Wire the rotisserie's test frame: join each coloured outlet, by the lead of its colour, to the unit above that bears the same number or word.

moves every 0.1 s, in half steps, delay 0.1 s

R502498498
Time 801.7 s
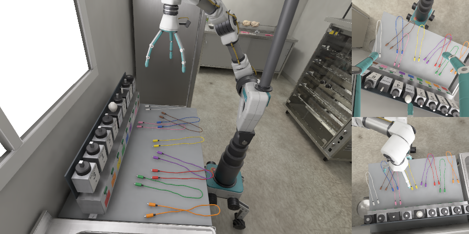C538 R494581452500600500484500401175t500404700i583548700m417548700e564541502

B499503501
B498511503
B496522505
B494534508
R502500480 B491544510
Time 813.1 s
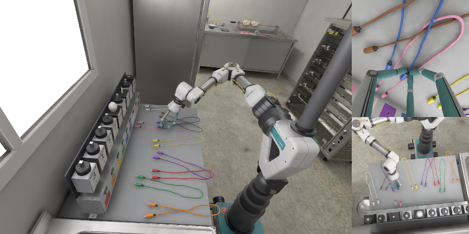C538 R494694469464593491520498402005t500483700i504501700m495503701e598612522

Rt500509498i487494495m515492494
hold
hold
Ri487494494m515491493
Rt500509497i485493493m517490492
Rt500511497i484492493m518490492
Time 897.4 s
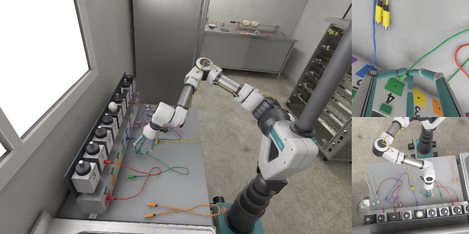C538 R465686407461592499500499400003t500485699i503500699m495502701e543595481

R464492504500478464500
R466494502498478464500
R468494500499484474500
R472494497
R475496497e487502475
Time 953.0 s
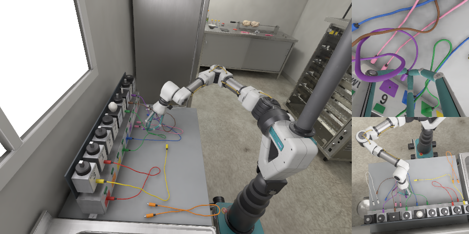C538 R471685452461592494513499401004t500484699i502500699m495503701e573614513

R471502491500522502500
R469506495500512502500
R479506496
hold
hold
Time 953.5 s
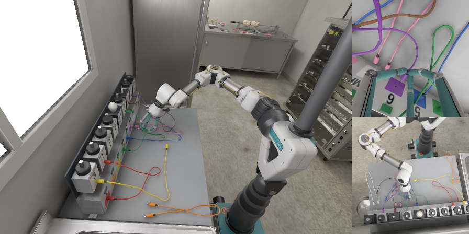C538 R465687451460592499500499400004t500484699i502500699m495503701e567614509

hold
hold
R482498500500502498500
R464498500t500508498i488495495m515492494
R454496499500502498500t500508497m515491493
R462498498i487494495
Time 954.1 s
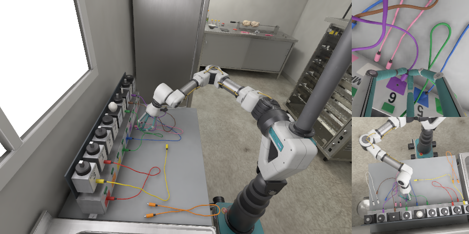C538 R461687451460592499499499400003t500484699i502500699m495503701e564614507

R472496499m515491493
R480496498t500508498
R484496498
R484496500
R486496500
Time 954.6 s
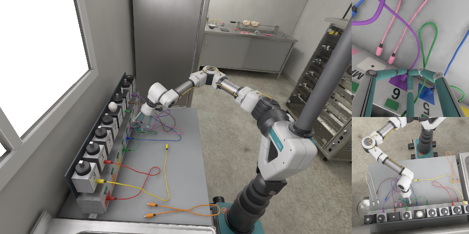C538 R455687451461592499499499400003t500484699i502499699m495503701e560614504

R484496498i487495494
R477496497t500510497i485494493m517490492
R473494495t500512496i483493492m518489491
R475494497t500513496i481492491m519488490
R481492494t500511497i483493493m517490492
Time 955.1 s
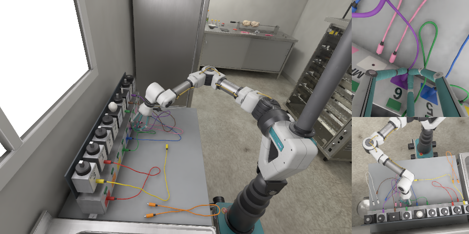C538 R453687452462593500498499400003t500484698i504499699m497503700e557614502

R495492494t500505499i489497496m509493495e504492502
R509496495e509496507
R512498497t500507499i489497496m508493496
Rm509492496
Rt500508498i488497495m511491495
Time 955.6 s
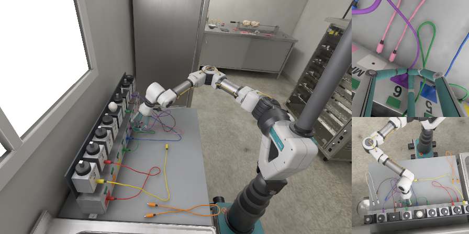C538 R453687451461592499499499400004t500483699i503498699m498504700e558613502

Rt500507498i489498496m510491495
Rt500508497i488497495m511491494
Rt500506498i490498496m509492495
Rt500495500i502505499m495500499
hold
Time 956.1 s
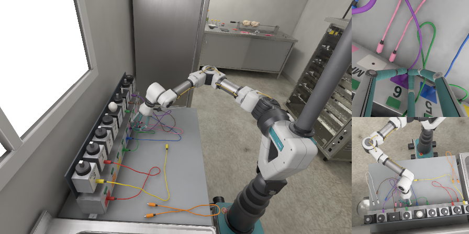C538 R453687451460592499499499400004t500484699i502498699m497505700e558613502

Rt500495500i503505500m495500500
Rt500494500i506505501m497500500
Rt500495500i505503501
hold
hold
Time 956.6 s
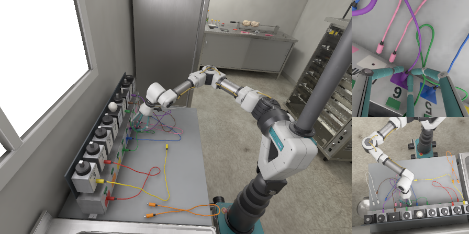C538 R453687451461592499499499400018t500474699i509505699m491505699e559613503

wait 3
R508484497
R517470494
R537448492500506500500
R557430490500512500500
R575426485500522498500
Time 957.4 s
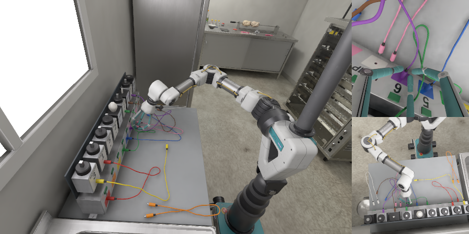C538 R457681451461592500497499400019t500474699i509505699m491505699e560612504

R585432482500530498500e528474517
R578452475500538498500e517474508
R565470470500542500500
R552486466500544498500
R546496463500544498500
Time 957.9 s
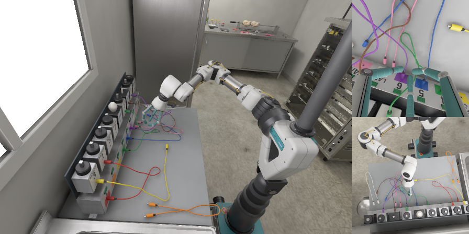C538 R473670447462592509472498404019t500474699i509505699m490505699e565606506

R540498461500544498500
R540496461500544500500
R540496461500544500500
R542496461500544500500
R542498461500544498500e468482467
